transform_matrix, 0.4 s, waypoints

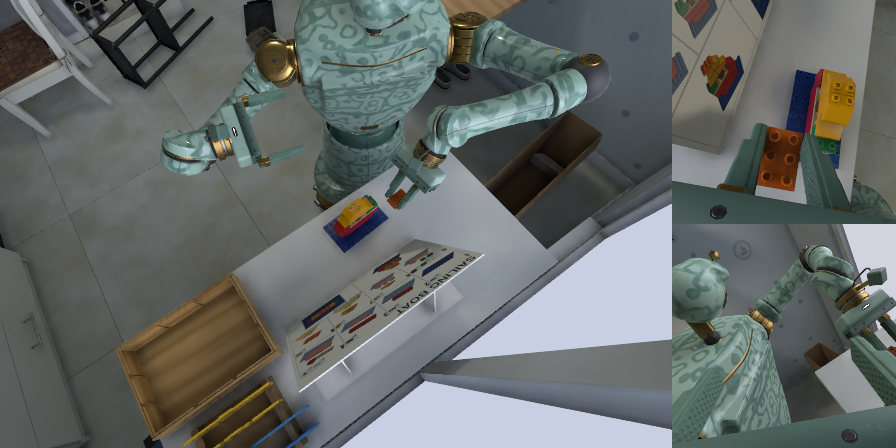R 428 -209 355, -26 96 -11, 94 22 -27, 110. L 533 5 154, 32 -51 -80, -85 -53 -1, 31. Base. Camera 897 -127 942, -38 -2 -93, 11 99 -7
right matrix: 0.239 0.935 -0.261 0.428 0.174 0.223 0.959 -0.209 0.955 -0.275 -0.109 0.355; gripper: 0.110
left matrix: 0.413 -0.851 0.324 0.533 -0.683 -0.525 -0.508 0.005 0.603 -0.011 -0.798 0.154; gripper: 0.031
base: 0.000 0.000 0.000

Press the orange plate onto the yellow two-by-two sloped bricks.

right matrix: 0.239 0.936 -0.260 0.428 0.173 0.222 0.959 -0.209 0.956 -0.274 -0.109 0.355
left matrix: 0.411 -0.851 0.326 0.520 -0.678 -0.525 -0.515 -0.085 0.609 -0.009 -0.793 0.153; gripper: 0.021
